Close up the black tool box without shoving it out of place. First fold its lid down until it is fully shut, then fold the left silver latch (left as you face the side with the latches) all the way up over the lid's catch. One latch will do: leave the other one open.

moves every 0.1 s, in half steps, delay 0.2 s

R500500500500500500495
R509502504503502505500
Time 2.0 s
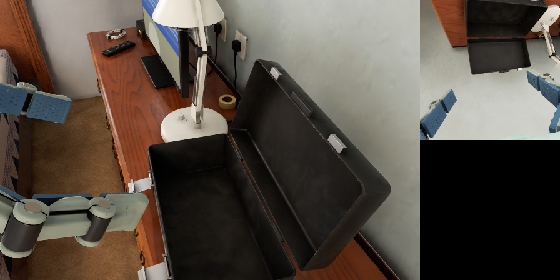C540 R477545301566557549440500580138e449461193

R522506510509506513488
R537508516514510518500
R546512520517514523491
R550514521518514525500
R552514524518516527490
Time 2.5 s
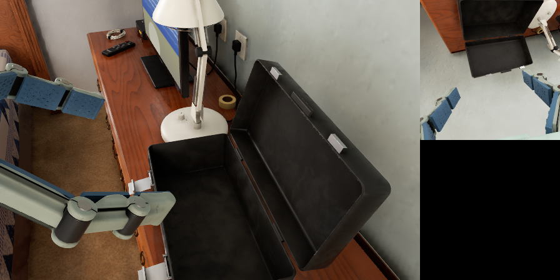C540 R483547304563560550446487583124e449461194

R551512526520518528500
R549512527518518527490
R546512529518518527500
R546512529518518525490
R546514531516518525500
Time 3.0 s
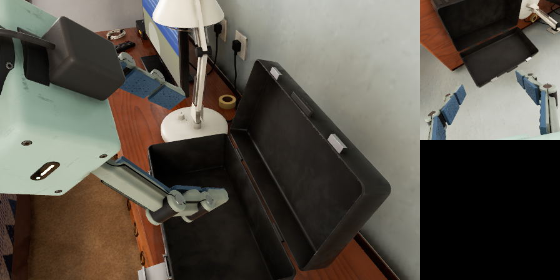C540 R497551311554567551467461586103e450461199

R545514533514520526500
R531508523509514519500
R514502510506506508500
hold
R500500500500500500493
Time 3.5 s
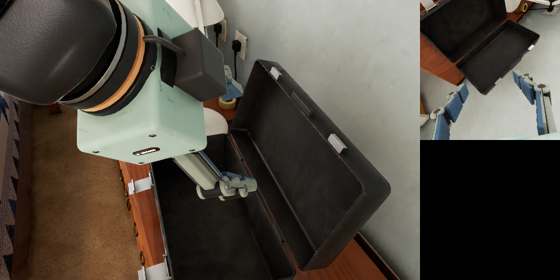C540 R508554318548571552490446584095e451461209

R515504512504508507500
R533510525509518519491
R541514533512522524500
R540514537514522524500
R538512537514524524500e528512543
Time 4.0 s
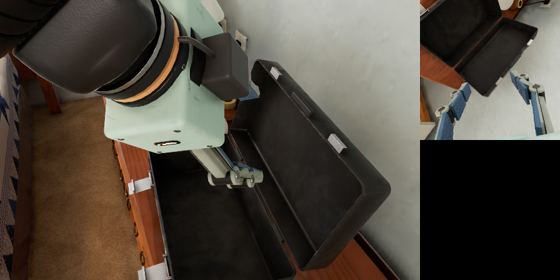C540 R512555322546573551503441581085e452462213

R537512539512524524500
R537512539512524524500
R534512542512524524500
R533512542513526522500
R533512542513526522500
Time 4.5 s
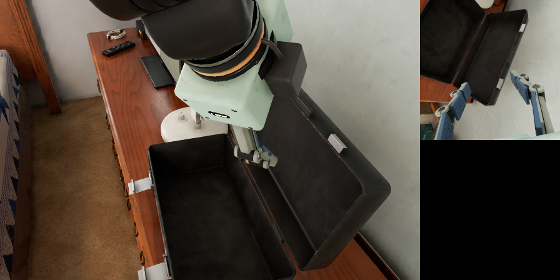C540 R523559332540577550535436569085e460466225

R532512544511526521500
R532512545511526521500
R530514545511526521500
R528514544511528521500
R527512546511528521500
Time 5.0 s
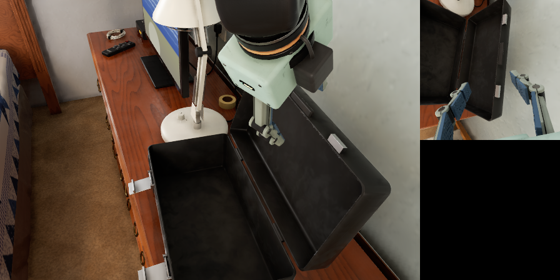C540 R532562344536580549564441550085e468472237

R525512548511526520500
R522510541508524517500
R518508534507520514500
R511504521506512508500
R504502507
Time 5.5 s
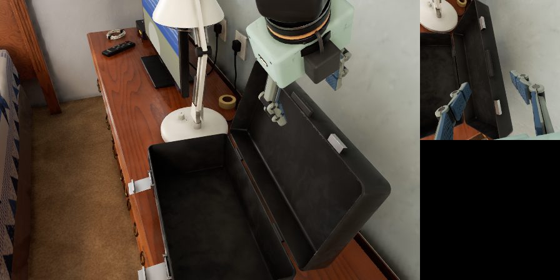C540 R539565356533582547584452526085e475481249

hold
R498500499
R500502500500500500500
R505514512
R509532527
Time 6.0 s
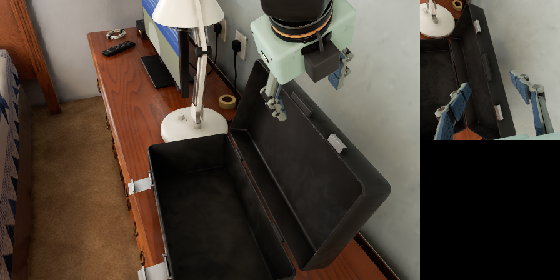C540 R539566358533582548585453523085e476484252

R516550541
R518560548500500500495
R522560543
R522556535502500499488
R519546523
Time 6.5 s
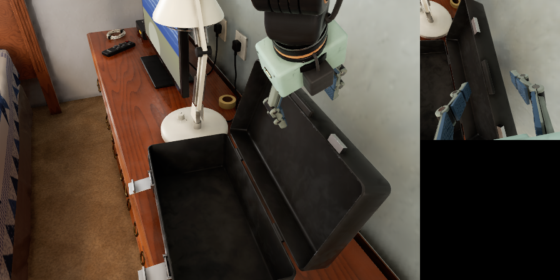C540 R543577367532582547586454523082e480493260

R508534510502500501489
R486514498498500499500
R461496490495502497495
R434490483488506497500
R416490480484508498500
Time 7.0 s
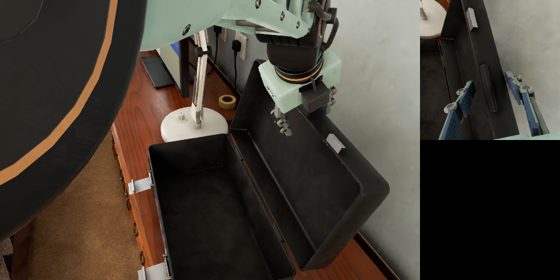C540 R545585371533582547585453522064e482501265

R410496479482508499500
R410502479480508499500
R416504480484506498500e432492507
R420508481489506495505e431490503
R425512480496502491500
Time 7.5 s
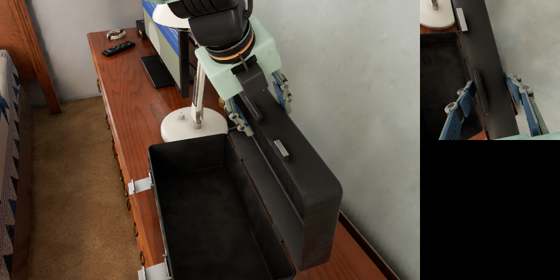C540 R524581366540586533585452522063e465494266

R430516482501500488508
R430530482504500486500
R432544484503500482508
R436554483501502480500
R444558483499506481514
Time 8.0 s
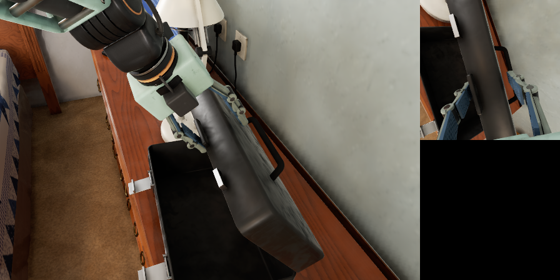C540 R504588361549581532580444521075e445491265

R452564485494508482500
R463566490492510483519
R471564492493508486500
R475560493494508490512
R479546494495506495500
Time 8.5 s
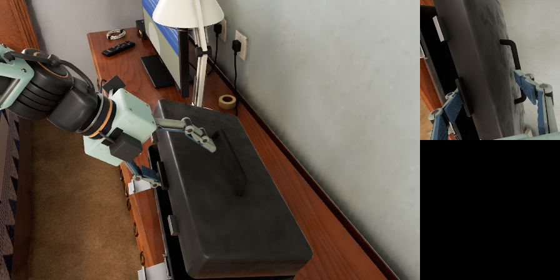C540 R491605358564572525570431519104e422504270

R483538495494506498500
R487530495
R489526495498502499500
R491522496
R492520498
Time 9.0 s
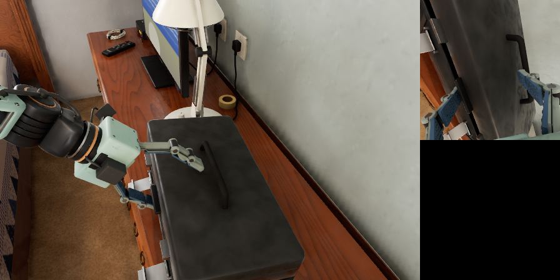C540 R486617356568570519568429518111e416516274

R494518498
R494516498498500501500
R496506499
R498504499
R500502500
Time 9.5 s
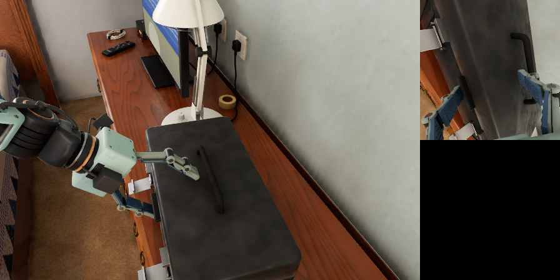C540 R484621356568571518568429518111e415520275

hold
R498500499
R484498500
R465496501502500501494
R443494504
R429494510502498501492e465508485
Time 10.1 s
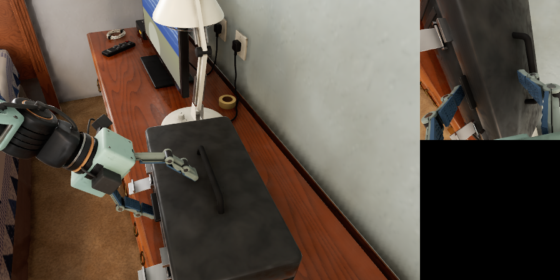C540 R482621356568571518568429519111e414520275

R416496519504496501500e460514485
R415500523504494499472e466518489
R420512529506494500500
R432526532508494500460
R445542535508492502461
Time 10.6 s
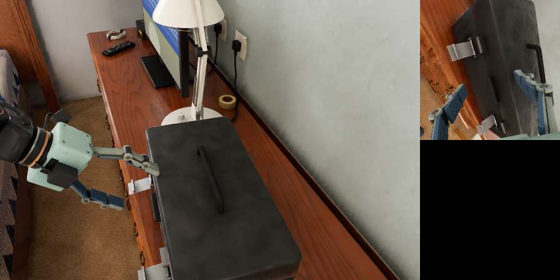C540 R463620360568570522568429518095e406522272

R457554538508492502460
R470560537506492502461
R479558532504494501460
R489548526504496501473
R492538521
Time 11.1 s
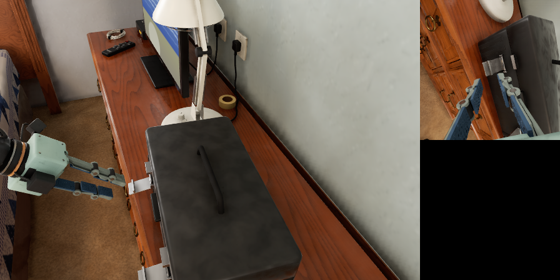C540 R448632369566569531567428518027e402536274

R496522514502498501500
hold
hold
hold
R510510503
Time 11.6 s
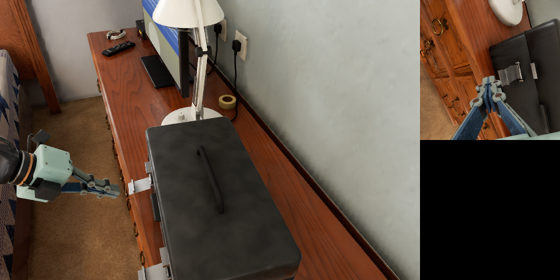C540 R447641374565569533567428518000e405546277

R521522506
R527524507
R523516508
R515498506
R506480502499500502500
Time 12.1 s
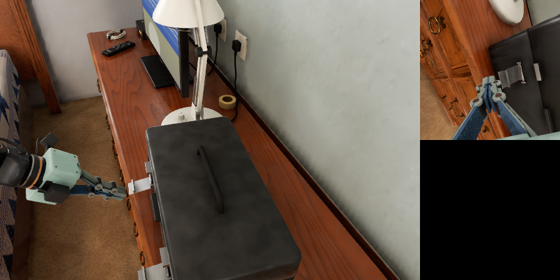C540 R450644375565569533567428518000e407549278

R498466499499500504500
R498458499498500506500
R506454502498500508500
R512456501497500510500
R516462502497500512500
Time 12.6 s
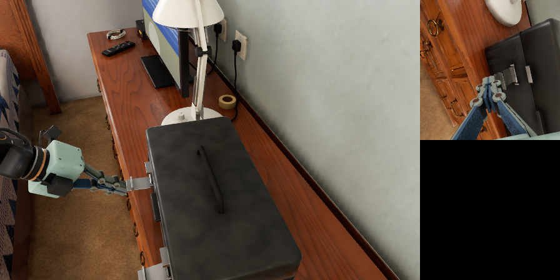C540 R451639376563571533569430518000e408543278

R518464503497500512500
R521466506497500512500
R523472506496502509500
R525478507497502505500
R521486506499500504500
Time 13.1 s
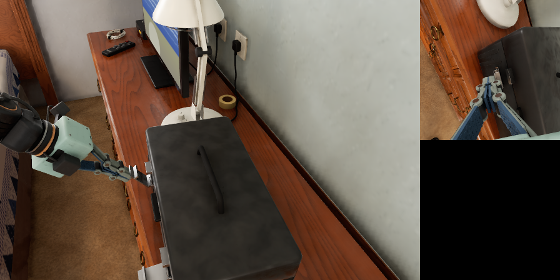C540 R456628376555578531576438520000e415529279

R517490505
R512494503
hold
hold
hold
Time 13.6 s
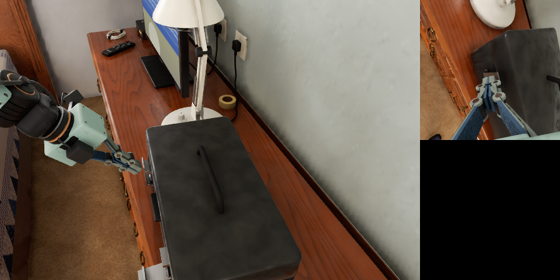C540 R461624378552580530578441520000e420526280

R486494496
R471486492500500500516
R461474490
R456468486500500500540
R456462488499500502540
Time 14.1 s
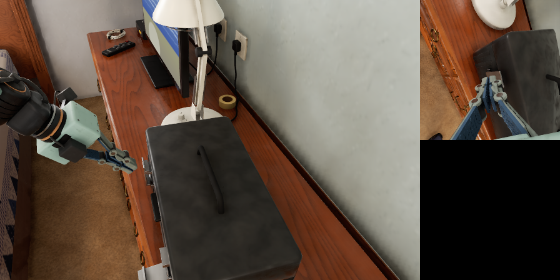C540 R457622377552580530578441521006e418525279

R456458488499500502540
R459454489498502501540
R459454489498502501540
R467462491499500502540
R475472493500500500540
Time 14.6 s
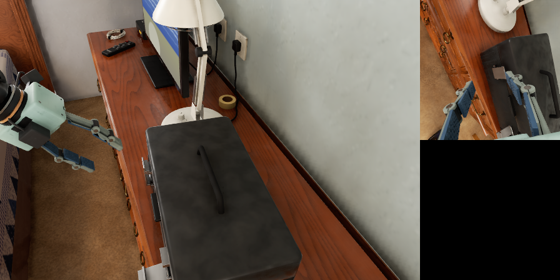C540 R445610374551581530579442520075e413518274

R485484496500500500540
R496494499500500500528
hold
hold
hold
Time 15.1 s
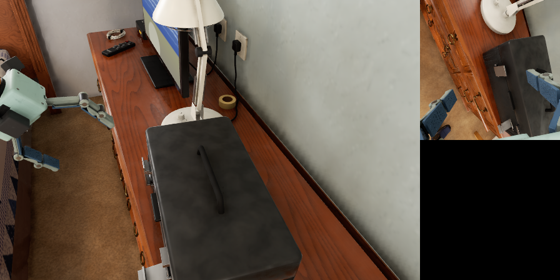C540 R440605372551581530579443521138e412514271

hold
hold
hold
hold
hold
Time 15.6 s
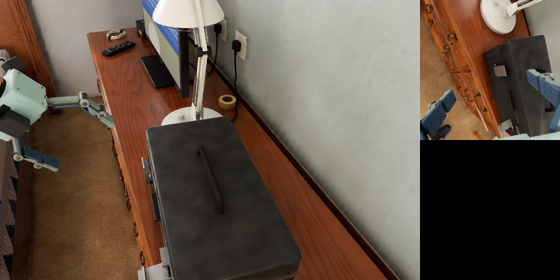C540 R441605372551581530579443521138e412514271

hold
hold
hold
hold
hold
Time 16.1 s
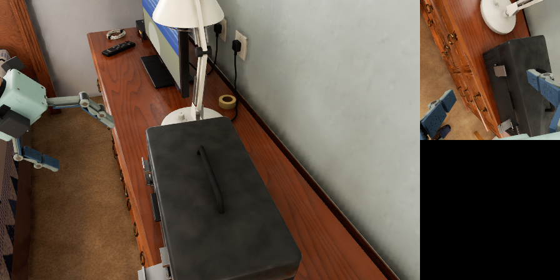C540 R441605372551581530579443521138e412514271

done
